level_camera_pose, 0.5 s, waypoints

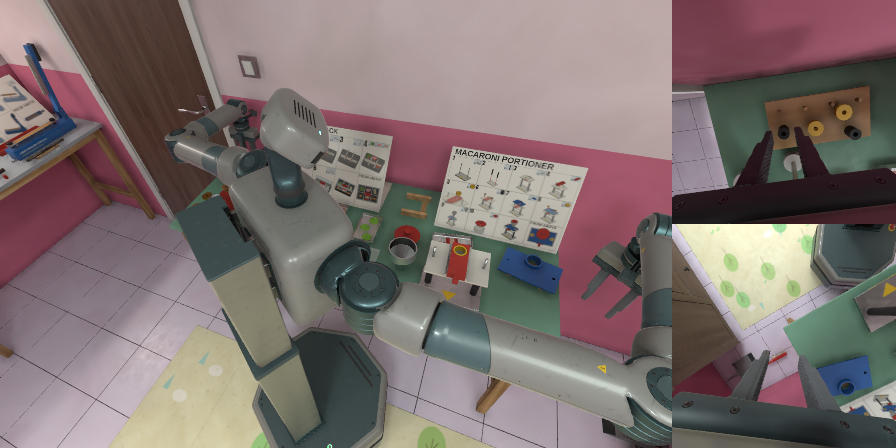R 596 788 432, 0 100 0, -49 0 87, 49. L -459 931 1321, 0 100 0, 93 0 -38, 36. Base. Camera 987, -5 73 69, 100 7 0
R649697358500600500451500587049 L385733580500600500593500462036 B500500500

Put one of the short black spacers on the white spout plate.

L385741580
